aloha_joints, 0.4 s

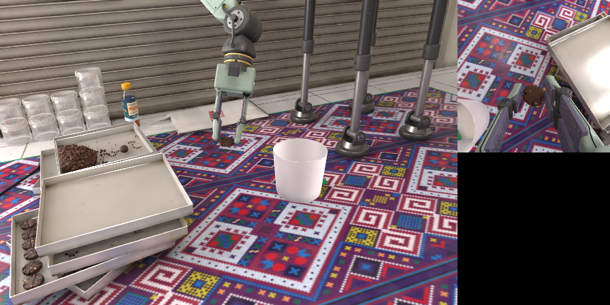R joints 27 66 -137 110 10 -48 -118, 546 268 194, 34 39 -86, 88 -44 14, 33. Torso joints 355. Camera 761 952 506, -27 -85 -45, -94 33 -5
[0.475, 1.154, -2.398, 1.919, 0.171, -0.832, -2.067, 0.28, 0.355]

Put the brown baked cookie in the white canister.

[0.270, 1.218, -2.404, 1.999, 0.477, -0.939, -2.184, 0.26, 0.355]
